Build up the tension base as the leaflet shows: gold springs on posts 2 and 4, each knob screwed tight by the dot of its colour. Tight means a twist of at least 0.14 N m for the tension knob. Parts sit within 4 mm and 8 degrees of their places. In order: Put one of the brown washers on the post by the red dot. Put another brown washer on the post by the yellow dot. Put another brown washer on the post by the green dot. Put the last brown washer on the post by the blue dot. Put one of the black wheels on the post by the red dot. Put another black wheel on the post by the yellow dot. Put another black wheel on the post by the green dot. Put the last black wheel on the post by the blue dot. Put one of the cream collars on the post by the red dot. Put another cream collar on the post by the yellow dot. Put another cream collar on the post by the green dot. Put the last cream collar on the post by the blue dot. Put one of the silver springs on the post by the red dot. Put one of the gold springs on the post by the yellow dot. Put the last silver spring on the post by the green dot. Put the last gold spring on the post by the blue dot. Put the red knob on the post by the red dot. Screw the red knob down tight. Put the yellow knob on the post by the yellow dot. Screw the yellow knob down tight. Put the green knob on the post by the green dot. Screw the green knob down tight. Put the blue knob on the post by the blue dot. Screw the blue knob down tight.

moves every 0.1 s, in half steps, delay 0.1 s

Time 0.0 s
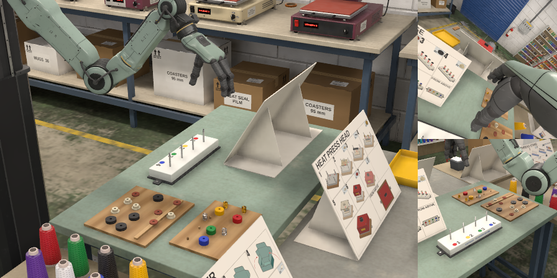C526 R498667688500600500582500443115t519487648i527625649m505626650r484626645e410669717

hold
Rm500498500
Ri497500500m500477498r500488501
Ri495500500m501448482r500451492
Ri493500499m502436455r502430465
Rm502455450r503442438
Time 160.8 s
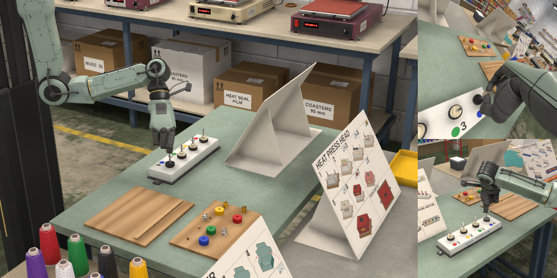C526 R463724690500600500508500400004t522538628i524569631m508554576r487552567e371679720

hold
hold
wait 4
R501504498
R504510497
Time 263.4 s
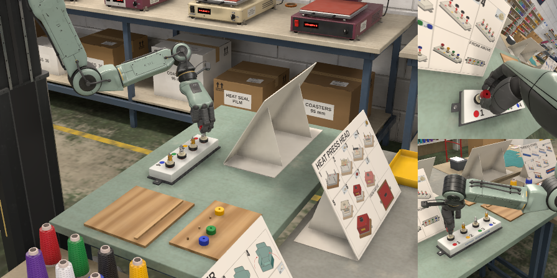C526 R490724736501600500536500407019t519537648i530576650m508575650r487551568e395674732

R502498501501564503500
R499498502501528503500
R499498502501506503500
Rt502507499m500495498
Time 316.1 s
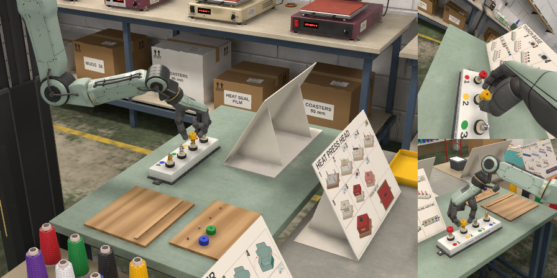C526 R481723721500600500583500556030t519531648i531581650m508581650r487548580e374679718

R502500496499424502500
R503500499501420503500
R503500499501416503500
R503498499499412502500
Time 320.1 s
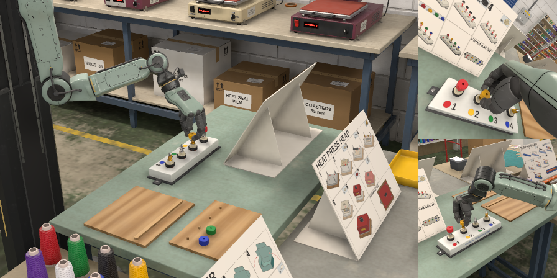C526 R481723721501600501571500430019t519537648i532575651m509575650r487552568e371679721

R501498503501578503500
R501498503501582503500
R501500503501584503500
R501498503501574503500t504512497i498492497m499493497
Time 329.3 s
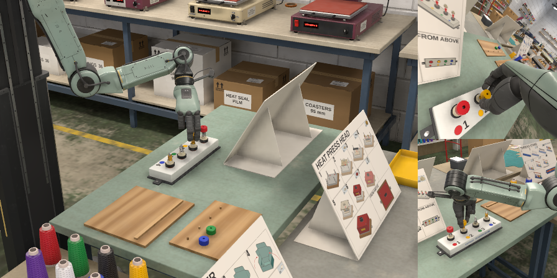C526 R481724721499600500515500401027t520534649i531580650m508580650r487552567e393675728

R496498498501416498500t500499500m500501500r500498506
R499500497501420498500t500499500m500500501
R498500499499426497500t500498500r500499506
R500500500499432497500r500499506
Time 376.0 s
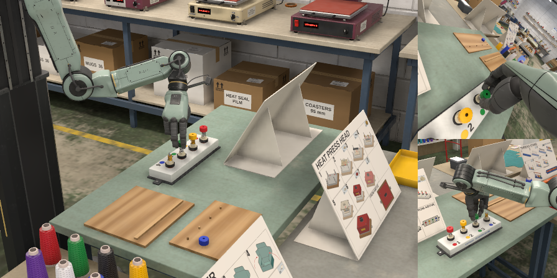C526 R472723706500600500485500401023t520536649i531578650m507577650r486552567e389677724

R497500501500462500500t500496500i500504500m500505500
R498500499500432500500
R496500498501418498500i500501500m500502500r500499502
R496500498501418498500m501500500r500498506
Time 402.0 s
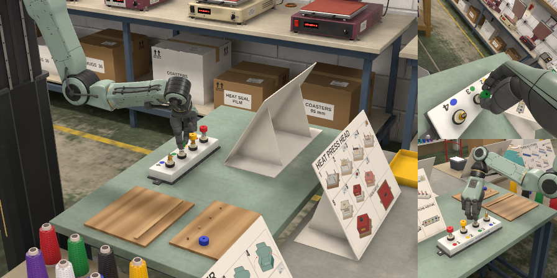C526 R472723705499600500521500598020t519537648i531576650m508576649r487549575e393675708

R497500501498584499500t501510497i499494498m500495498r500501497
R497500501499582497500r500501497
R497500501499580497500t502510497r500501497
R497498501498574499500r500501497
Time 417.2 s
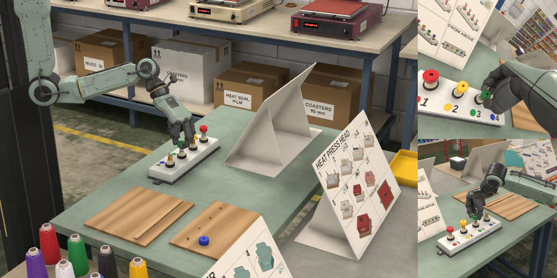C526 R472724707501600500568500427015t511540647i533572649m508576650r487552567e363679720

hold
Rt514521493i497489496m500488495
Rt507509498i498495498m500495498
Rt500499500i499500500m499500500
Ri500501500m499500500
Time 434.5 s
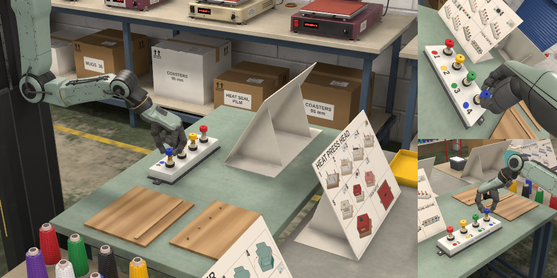C526 R463723691500600501599500486019t519537648i532575650m508576650r487551568e356679725

R497498501498534499500
R500498500500514500500
R500500500
hold
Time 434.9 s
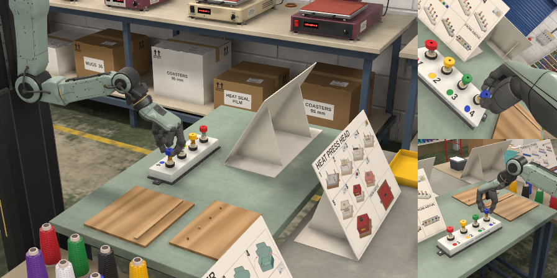C526 R463723691500600501594500465019t520537648i532575650m508576650r487552567e352678725

Rt501511498i498493498
R499500502499498502500t501504499i499497499m500498499
Rt500499500i501500500m500501500
R498500499500496500500i500501500
Rt500499500
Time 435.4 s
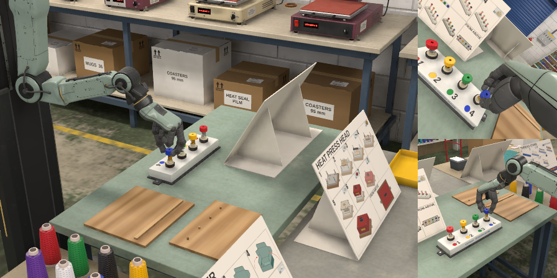C526 R463723691500600500594500466021t520536649i532575651m508577650r487552567e353678725

R499500502500498500500t500499500i500501500m500501500
R500500500500496500500t500498500i500502500m500502500
R498500499500478500500t500495500i500506500m500505500r500499502
R499500497500460500500t500497500i499505499m500504499r500498506
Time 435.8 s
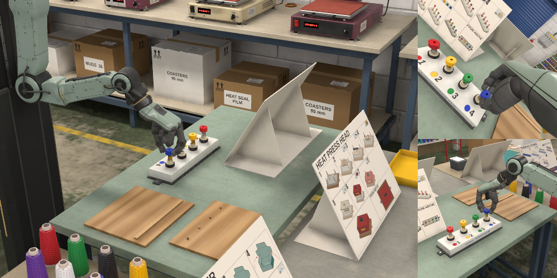C526 R463723691500600500595500469024t520535649i532577651m508578650r487552567e353678725

R501500498500450500500t500498500i499502499m500502499r500499506
R501500498500444500500r500499507
R501500498500440500500r500499506
R501500498502438501500r500499505
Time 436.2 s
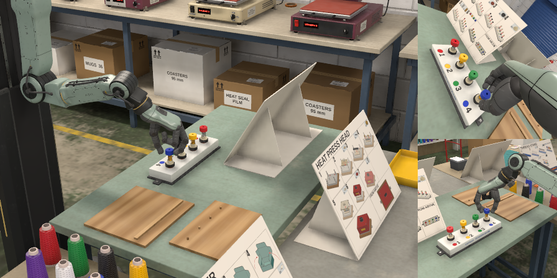C526 R463723691500600500600500505031t520532649i531582650m508582649r487550574e358679724

R501500498502432501500r500499503
R501500498500424500500
R501500498499420502500r500500501
R502500496501418503500
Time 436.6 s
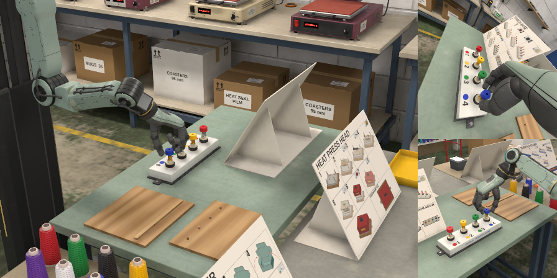C526 R463723691501600500584500555031t520532649i531581650m508582649r487548579e369679718

R503500499501416503500
R503498499501418503500
R503498499501444503500
R500498500501478503500
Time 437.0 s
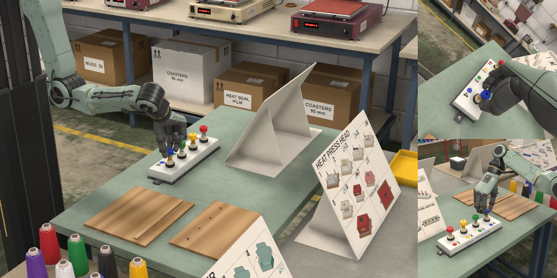C526 R463723690501600500535500594031t520532649i531581650m508582649r487548580e386677707

hold
hold
R500500500500502500500t500501500
R502502501500504500500t500504500i500496500m500496500
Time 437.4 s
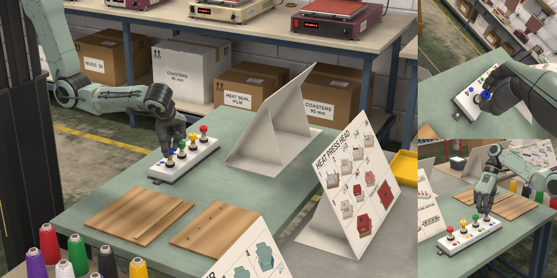C526 R463722690500600500526500597031t520532649i531581650m508582649r487548580e389676705

Rt500505500i500495500
R500500500500502500500t500505500i500495500m500496500
R498500499500504500500t500504500i500495500m500496500
Rt500499500i499500500m500496500
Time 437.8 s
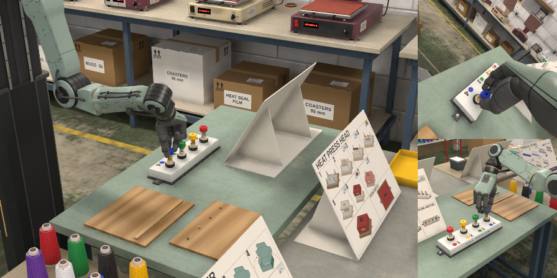C526 R463723691500600500528500596023t520536649i531577650m508578649r487548580e388676706

R500500500500504500500t500502500i499499500m500499500
R500500500500510500500t501507498i499496499m500498499r500500498
R498500499500538500500t501512497i500494498m500496498r500500496
R498500499500568500500t501509497i500495498m500497498
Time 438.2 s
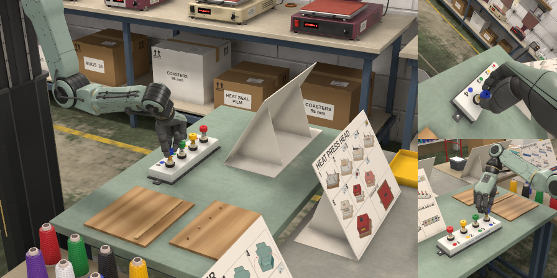C526 R463723691500600500532500595021t520536649i530577650m508577650r487549579e387676706

R497500501500580500500m500496499r500500496
R497500501498582499500t501509497i499494498m499496498r500500497
R499498502498580499500t502511497m499495498r500500497
R499498502498578499500r500501497
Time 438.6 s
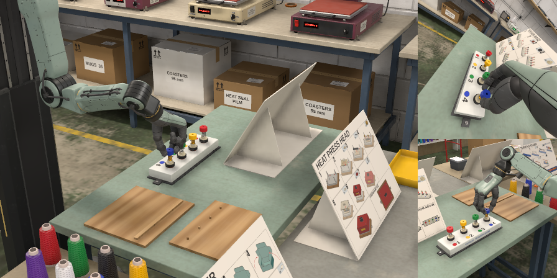C526 R463723691499600500578501562019t519538648i531576650m508577650r487549574e373679715

R499498502499572497500r500501497
R499498502499564497500r500501497
R499498502498560499500
R499498502498556499500r500501498
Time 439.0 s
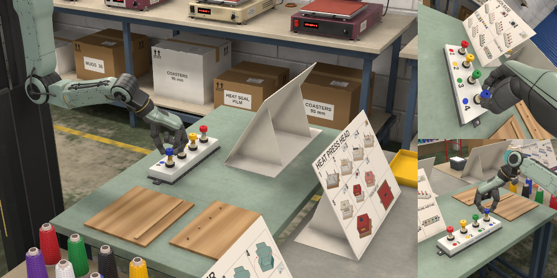C526 R463723691499600501599500512019t519538648i531576650m508577649r487550570e360679724

R499498502498552499500
R500498500498550499500r500501498
R500498500498534499500
hold
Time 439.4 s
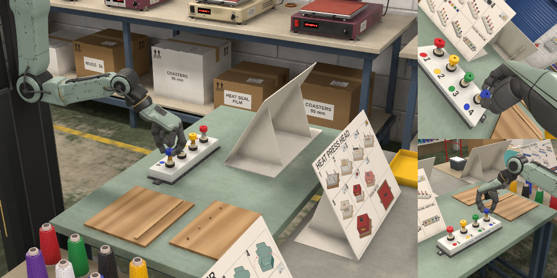C526 R463723691500600500596500471019t519538648i531576650m508577649r487551568e353678725

R500498500500502500500
hold
Rt502509498r500501500
Rt501504499i499498499m500498499
R500498500500498500500t500499500i500501500m500501500r500499500
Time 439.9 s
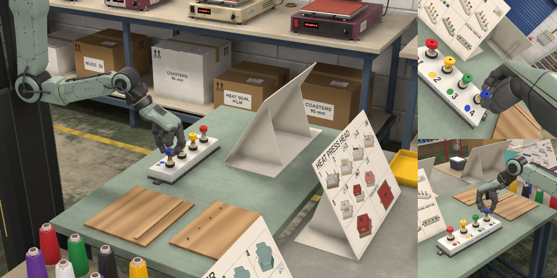C526 R463723691500600500594500466019t519538648i531576650m508577649r487552567e352678725

R500498500500496500500r500499500
Ri500501500m500501500
R500500500500498500500t500499500i500501500m500501500
R500500500500496500500t500498500i500502500m500502500
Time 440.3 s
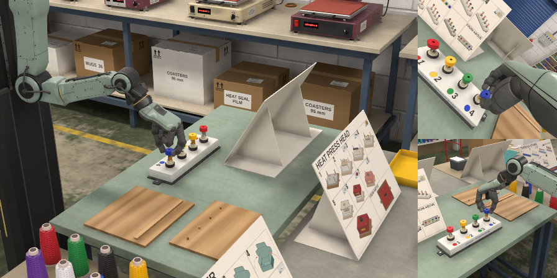C526 R463723691500600500595500468023t519536648i531578650m508578649r487551567e352678725

R500500500500480500500t500497500i500502500m500502500
R498500499500460500500r500500501
R499500497500448500500t500497500r500498506
R501502498500444500500i500501500m500501500r500497508
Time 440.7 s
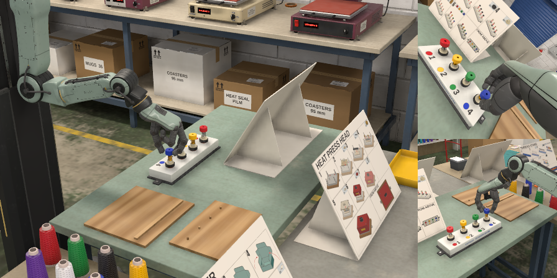C526 R462723691500600500599500489027t519533648i531580650m508580649r487551568e354679725

R501500498502442501500r500498508
R501500498502438501500r500500506
R501500498500430500500i499500500
R501500498499424502500r500500503
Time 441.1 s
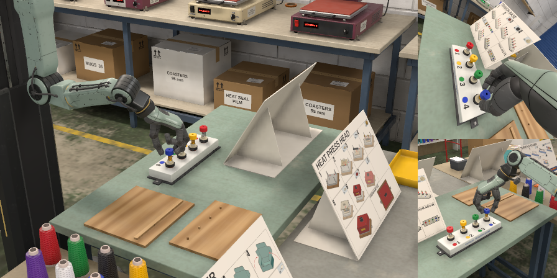C526 R463723691500600500594500535030t519532648i531581650m508581649r487548578e363679722

R501500498501420503500
R501500498501416503500
R501500498501416503500
R503500499501418503500
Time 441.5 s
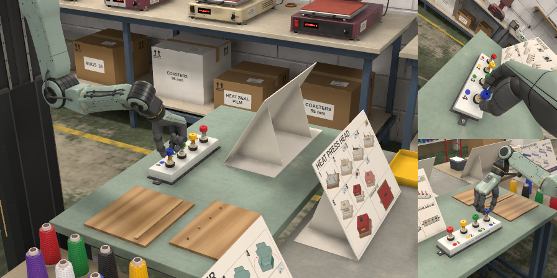C526 R463723690501600499556500583030t519532648i530581650m508581649r487548580e378678712

R502498501501444503500
hold
hold
hold
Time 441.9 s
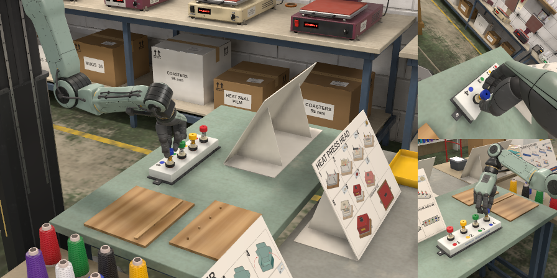C526 R463723690500600500526500597030t519532648i530581650m508581649r487548580e388676706

hold
R501502498500502500500t500503500i500497500m501496500
R501502498500504500500t500504500i500496500
Rm500496500
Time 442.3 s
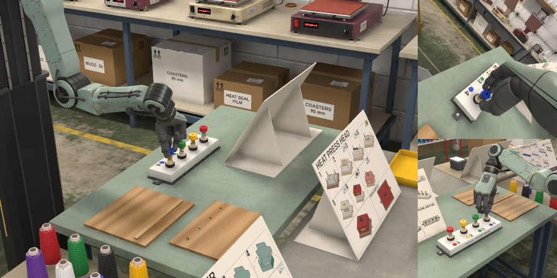C526 R463723690500600500527500596027t519533648i530579650m508579649r487548580e388676706

R499498502500504500500t500503500i500501500m500501500
Rt500503500m500501500
R500500500500502500500
R500502500500508500500t501501500i500498500m500498500
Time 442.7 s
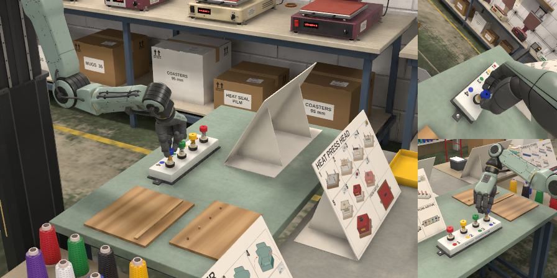C526 R463723690500600500529500596023t519536648i530579650m508579650r487548580e388676706

R500500500500538500500t501506498i500496499m500496499r500501497
R497500501500568500500t501510497i499494499m499494498r500500496
R496500503500582500500t501510497
R496498503501584498500i499494499r500500497
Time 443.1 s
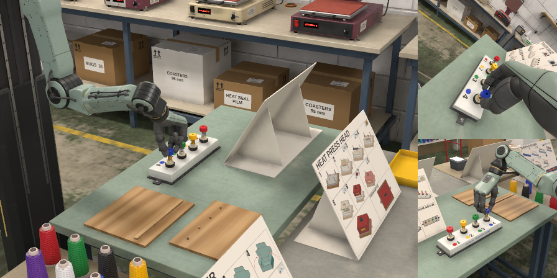C526 R463723690499600500561501579020t519538648i530577650m508577649r487548577e381678710

R497498501499580497500t502510498m500495499r500500497
R499500502498578499500r500500497
R499500502498572499500m500494498r500500497
R499498502498564499500t502511497m500495498r500501497
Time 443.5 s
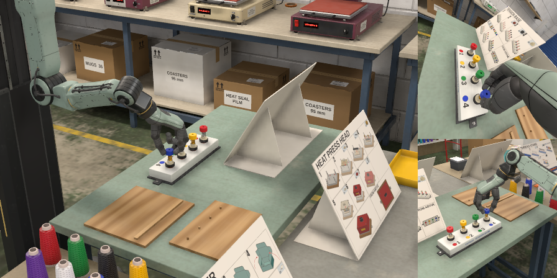C526 R463723691499600500595501530020t519538648i530577650m508576650r487548573e365679720

R499500502498560499500
R499500502499556497500r500501497
R499498502499552497500
R501498503498550499500
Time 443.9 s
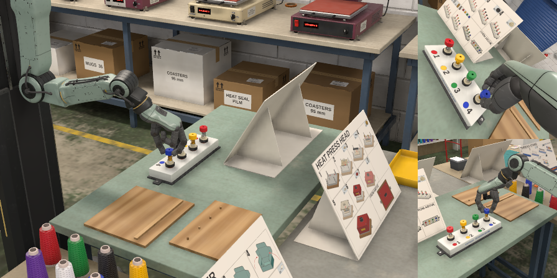C526 R462723691500600501599500486019t519538648i531577650m508576650r487550569e355679725

R501500503498534499500t502510497i499494498r500502499
R500498500500514500500
hold
Rt502506499i499496499m500496499r499501499
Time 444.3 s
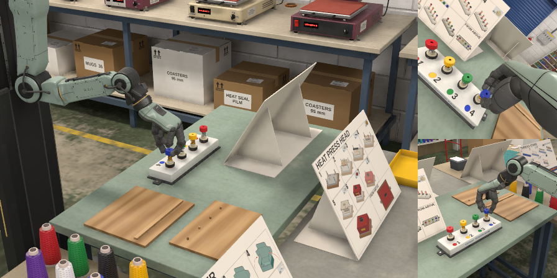C526 R462723691500600501594500466019t519538648i531577650m508576650r487551568e352678725

Rt501505499m500497499
R500498500498498499500t500502500i500499500m500499500r500499500
R500500500t500501500i501500500m500500499r501499501
R499500502500498500500t500500499i500501500m500501500
R500500500502496501500m500501500
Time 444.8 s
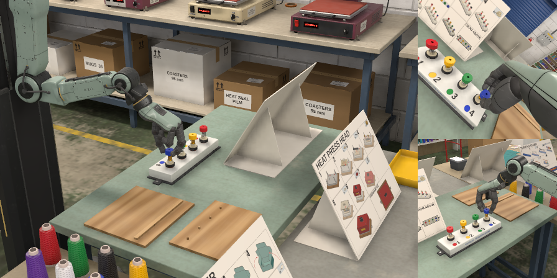C526 R463723691500600500594500466021t519537649i531578650m508577650r486551568e352678725

R500500500500496500500t500499500i499501500m500501500
R500500500500496500500t500498500i500502500m500502500
R500500500500480500500t500497500i500503500m500503500
R501500498500460500500i500502500m500502500r500500501
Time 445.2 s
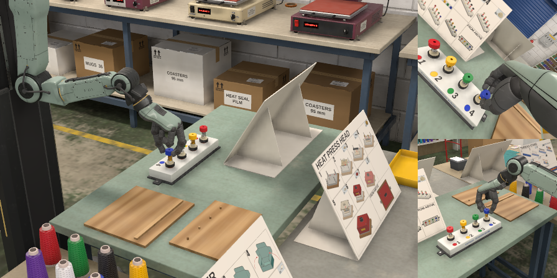C526 R463723691500600500595500469024t519536648i530579650m508579650r487551568e352678725

R501500498500450500500t501497500r500498506
R499500497500444500500r500497508
R499500497500440500500r500498508
R501500498502438501500t500499501r500499505
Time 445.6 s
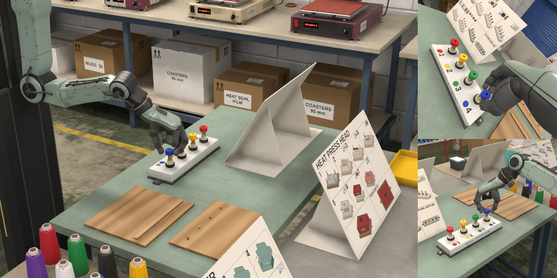C526 R463723691500600500600500505030t519532648i530581650m508581650r487549574e358679724

R501500498502432501500r500500503
R501500498499424502500
R501500498499420502500
R503500499501418503500r500500501
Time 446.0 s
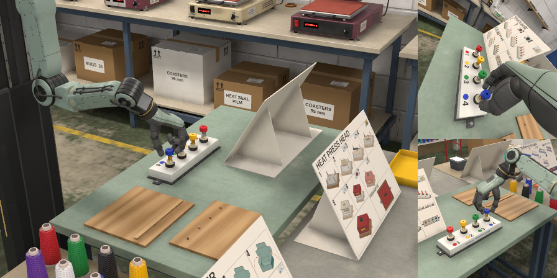C526 R463723691500600499584500555031t519531649i530581650m508581650r487548579e370679718

R503500499501416503500
R501500498501418503500
R501498498501444503500
R502498501501478503500
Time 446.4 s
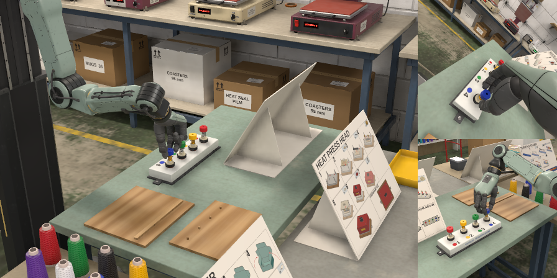C526 R463723690501600499535500594031t519531649i530581650m508581650r487548580e386677707

R499500502
hold
Rt500502500i500499500m500499500
Rt500506500i500495500m500496500
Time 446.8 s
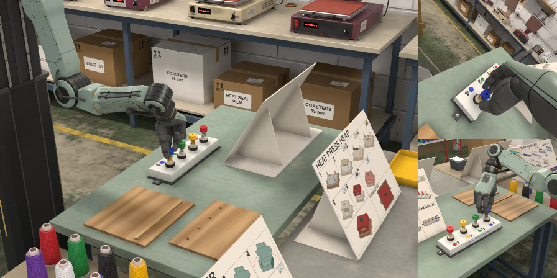C526 R463723690500600500526500597031t519531649i530581650m508581650r487548580e389676705

R500500500500502500500m500495500
R500500500500504500500t500505500i500495500m500495500
R500500500500504500500t500505500i501500500m501500500
R500500500500504500500t500504499i500498499m500499499
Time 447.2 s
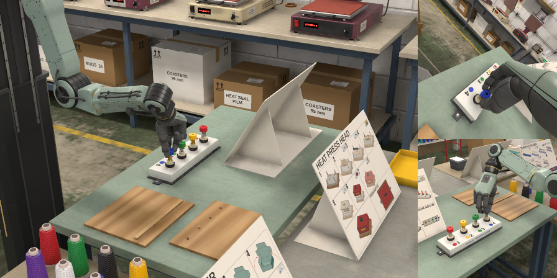C526 R463723690500600500527500596022t519536649i530577650m508577650r487548580e388676706

Rt501508497i499496498m500496498r500500497
R500500500500502500500t501512496i499493498m499493497r500500496
R500500500500506500500
R499500502500532500500m500494498r500500496
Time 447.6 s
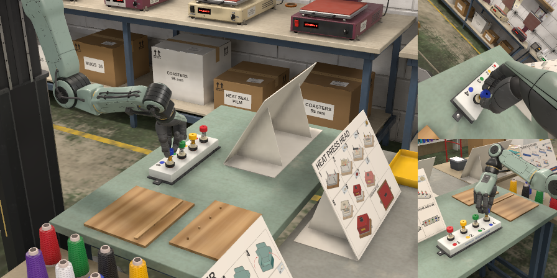C526 R463723690500600500529500596020t519538648i531577650m508577650r487548577e388676706

R497500501500564500500
R497498501500580500500t502512497r500500497
R497500501498584499500r500501497
R497500501498582499500
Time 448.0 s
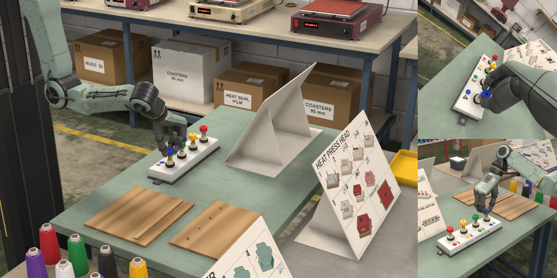C526 R463723691499600500565500576019t519538648i531576650m508576649r487548573e378678712

R499498502499578497500r500501497
R499500502499572497500
R499500502498564499500r499501497
R499500502498560499500
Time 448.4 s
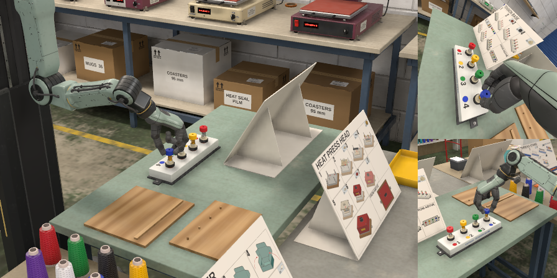C526 R463723691499600500596500527019t519538649i531576650m508576649r487550570e363679722

R499500502498558499500
R499498502498554499500r500501499
R499498502500552500500
R500498500501538498500
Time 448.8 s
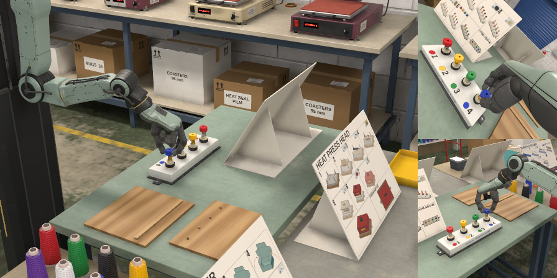C526 R463723691499600500598501483019t520538649i531576650m508576650r486551567e354679725

R500498500498516499500
R500498500498504499500
hold
Rt502511497
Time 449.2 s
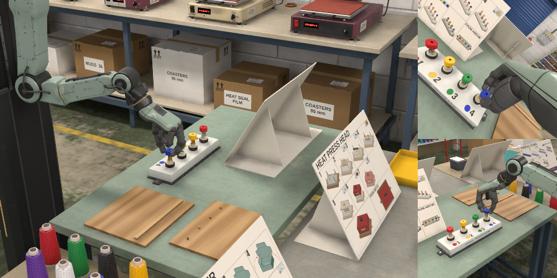C526 R463723691500600500594500466019t520538649i531576650m508576650r486551567e352678725

Rt501505498i499497499m500497499
R500500500500498500500t499500500i500501500m500501500
R500500500500496500500t500499500
R500500500499496502500i500501500m500501500
Rt500499500i500501500m500501500
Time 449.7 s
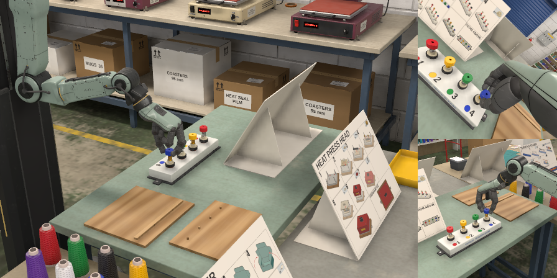C526 R463723691500600500594500467022t519536649i531577650m508577650r486551567e352678725

R500500500500496500500t500499500i500502500m500502500
R500500500500482500500t500496500i500504500m500504500
R498500499500464500500t500497500i500503500m500503500
R498500499500452500500t500497500i500501500m500501500r500499504
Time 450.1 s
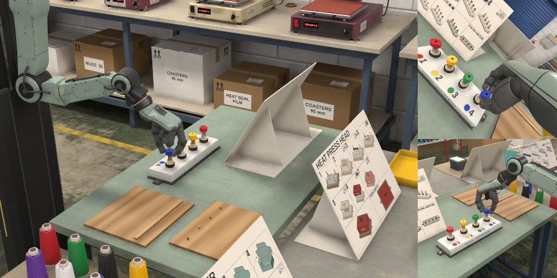C526 R463723691500600500596500474026t520535649i531580650m508580650r486551567e353678725

R501500498500446500500t500498500r500497507
R501500498502442501500r500498509
R501500498502438501500r500499507
R501500498500432500500r500500505
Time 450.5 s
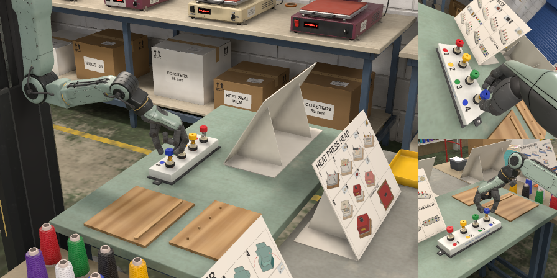C526 R462723691500600500599500514030t519532649i531581650m508581650r486549574e360679724

R501500498502426501500
R501500498501420503500r500500502
R501500498501416503500
R501500498501416503500
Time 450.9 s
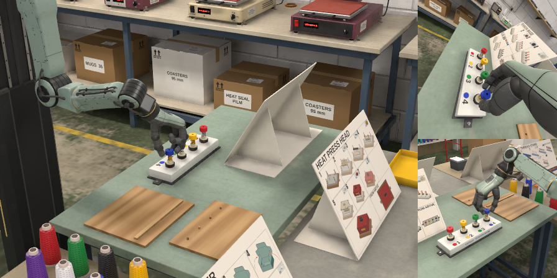C526 R463723691501600499576500565030t519531649i531581650m508581650r486549579e373679715

R503500499501416503500
R503498499501438503500
R500498500501474503500
R499500502
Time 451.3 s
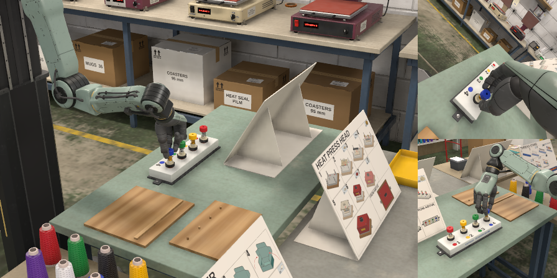C526 R463723690501600500528500596030t519531649i531581650m508581650r486549580e388676706

hold
R500498500500500500500t500501500
Rt500504500i500497500m500496500
R500500500500502500500t500505500i500495500m500495500
